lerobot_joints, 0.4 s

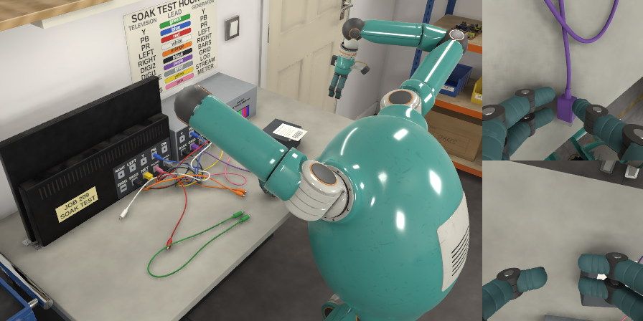R joints 100 118 -69 126 112 -87 -72, 344 -400 1051, 10 2 -99, -25 97 -1, 26, tips 0 -22 130, 12 21 131, -12 21 130. L joints 129 39 -118 117 132 -27 127, 315 -42 873, -26 -39 -88, -42 -78 46, 17, tips 0 18 146, 12 -16 147, -12 -16 147. Torso joints 443. Base. Camera -318 931 1785, 52 -63 -57, -77 -64 1
{"right_j1.pos": 100.3, "right_j2.pos": 118.4, "right_j3.pos": -68.5, "right_j4.pos": 125.7, "right_j5.pos": 111.8, "right_j6.pos": -87.1, "right_j7.pos": -71.7, "right_grip.pos": 21, "right_thumb_x.pos": 0.0, "right_thumb_y.pos": -22.2, "right_thumb_z.pos": 129.6, "right_index_x.pos": 11.5, "right_index_y.pos": 21.1, "right_index_z.pos": 130.6, "right_middle_x.pos": -11.5, "right_middle_y.pos": 21.0, "right_middle_z.pos": 130.4, "left_j1.pos": 128.5, "left_j2.pos": 39.1, "left_j3.pos": -118.5, "left_j4.pos": 116.7, "left_j5.pos": 132.0, "left_j6.pos": -26.9, "left_j7.pos": 127.1, "left_grip.pos": 13, "left_thumb_x.pos": 0.0, "left_thumb_y.pos": 18.0, "left_thumb_z.pos": 145.7, "left_index_x.pos": 11.5, "left_index_y.pos": -15.8, "left_index_z.pos": 146.9, "left_middle_x.pos": -11.5, "left_middle_y.pos": -15.9, "left_middle_z.pos": 146.8, "t1.pos": 443.1, "forward.pos": 0.0, "left.pos": 0.0, "turn_left.pos": 0.0}

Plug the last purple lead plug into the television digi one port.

{"right_j1.pos": 100.4, "right_j2.pos": 118.5, "right_j3.pos": -68.5, "right_j4.pos": 125.7, "right_j5.pos": 111.8, "right_j6.pos": -87.1, "right_j7.pos": -71.8, "right_grip.pos": 21, "right_thumb_x.pos": 0.0, "right_thumb_y.pos": -21.9, "right_thumb_z.pos": 129.6, "right_index_x.pos": 11.5, "right_index_y.pos": 20.8, "right_index_z.pos": 130.5, "right_middle_x.pos": -11.5, "right_middle_y.pos": 21.0, "right_middle_z.pos": 130.3, "left_j1.pos": 128.9, "left_j2.pos": 36.8, "left_j3.pos": -118.9, "left_j4.pos": 116.6, "left_j5.pos": 131.4, "left_j6.pos": -25.0, "left_j7.pos": 128.9, "left_grip.pos": 10, "left_thumb_x.pos": 0.0, "left_thumb_y.pos": 17.9, "left_thumb_z.pos": 145.7, "left_index_x.pos": 11.5, "left_index_y.pos": -11.3, "left_index_z.pos": 146.3, "left_middle_x.pos": -11.5, "left_middle_y.pos": -11.6, "left_middle_z.pos": 146.5, "t1.pos": 442.9, "forward.pos": 0.0, "left.pos": 0.0, "turn_left.pos": 0.0}
